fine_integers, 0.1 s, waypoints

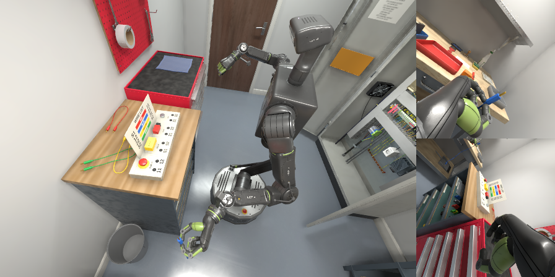R 425 -345 1065, 47 10 -87, 16 97 20, 15, tips 17 26 107, 17 68 107, 6 43 74, -10 40 66, -22 39 60. L 243 657 997, 81 57 -9, 57 -82 -9, 0, tips 17 -38 105, 19 -56 107, 6 -45 63, -10 -43 56, -22 -42 51. Base. Camera 172 718 1630, 17 -63 -76, -93 -35 8
42497,-34495,106463,2737,26375,2130,1479,1725,2605,10663,1710,6847,10739,605,4322,7443,-973,3968,6566,-2150,3893,5973,24269,65682,99702,-19622,-5199,-17346,0,1712,-3819,10535,1866,-5645,10686,639,-4498,6265,-1011,-4275,5578,-2184,-4162,5086,0,0,0

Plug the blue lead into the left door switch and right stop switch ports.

42452,-34481,106534,2733,26362,2147,1479,1725,2605,10663,1710,6847,10739,605,4322,7443,-973,3968,6566,-2150,3893,5973,24279,65671,99639,-19742,-5268,-17257,17,1765,-4294,10272,1953,-5177,10443,641,-4421,6331,-966,-4172,5646,-2114,-4082,5159,-43,25,-1
